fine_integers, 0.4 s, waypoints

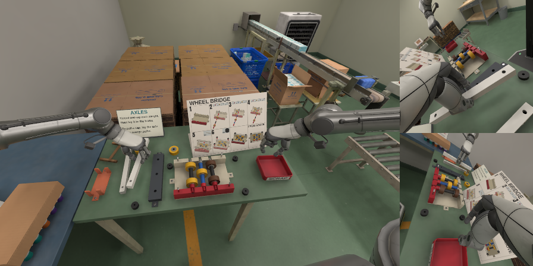R 500 -375 154, 0 0 -100, 56 83 0, 18, tips 15 27 134, 16 75 136, 7 47 80, -11 43 71. L 600 169 105, 1 0 -100, 21 98 0, 15, tips 16 -34 134, 26 -65 136, 6 -66 135, -11 -47 60. Base. Camera 137 -15 665, 71 -13 -69, -18 -98 0
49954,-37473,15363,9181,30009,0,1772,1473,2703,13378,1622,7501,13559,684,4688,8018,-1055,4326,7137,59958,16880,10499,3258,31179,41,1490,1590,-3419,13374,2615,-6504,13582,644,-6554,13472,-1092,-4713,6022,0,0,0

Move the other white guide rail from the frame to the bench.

49985,-37560,15326,9185,30017,-3,1741,1422,2701,13374,1609,7435,13551,677,4704,8045,-1057,4325,7146,59966,18581,3130,5092,31061,-10,57,1689,-6119,12380,2288,-4955,13056,585,-5390,12922,-1091,-4720,6024,-1,-2,-2
